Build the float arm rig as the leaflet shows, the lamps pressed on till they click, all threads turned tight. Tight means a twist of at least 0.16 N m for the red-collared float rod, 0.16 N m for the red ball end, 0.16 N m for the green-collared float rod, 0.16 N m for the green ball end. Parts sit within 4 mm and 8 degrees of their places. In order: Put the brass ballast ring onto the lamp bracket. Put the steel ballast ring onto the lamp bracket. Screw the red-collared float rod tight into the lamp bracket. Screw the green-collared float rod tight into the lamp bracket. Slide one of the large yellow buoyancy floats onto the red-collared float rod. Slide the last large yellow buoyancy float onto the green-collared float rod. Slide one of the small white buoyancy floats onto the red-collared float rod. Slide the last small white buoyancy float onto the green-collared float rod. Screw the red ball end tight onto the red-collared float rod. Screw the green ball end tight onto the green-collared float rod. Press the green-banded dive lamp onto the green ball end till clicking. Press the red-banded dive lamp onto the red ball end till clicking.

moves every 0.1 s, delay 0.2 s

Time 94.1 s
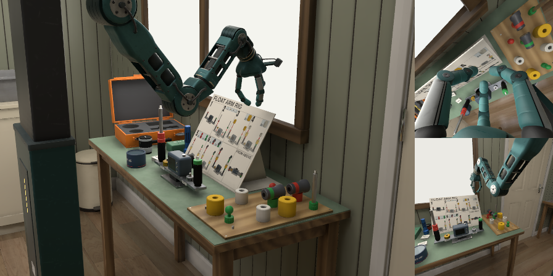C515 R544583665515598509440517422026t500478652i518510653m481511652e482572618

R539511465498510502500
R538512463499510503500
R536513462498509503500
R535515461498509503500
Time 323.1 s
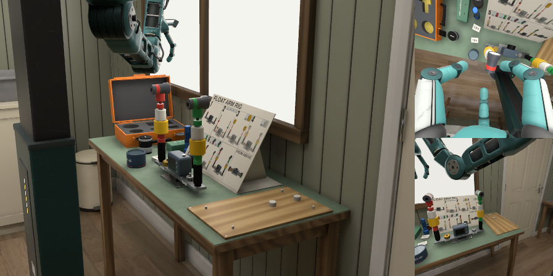C515 R455553724502600500522500402070t500457652i537521652m463521652e452546665

R500503502
hold
hold
hold
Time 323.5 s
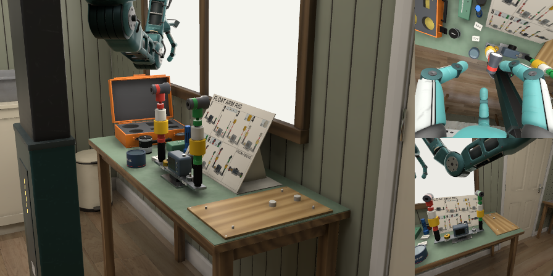C515 R455554725500600499524499403070t500457652i537521652m463522652e453545665

hold
hold
hold
hold
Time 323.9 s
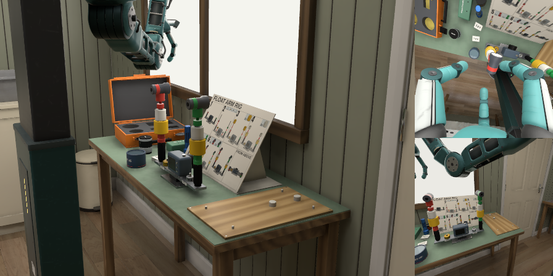C515 R455554725500600499524499403070t500457652i537521652m463522652e453545665

hold
hold
hold
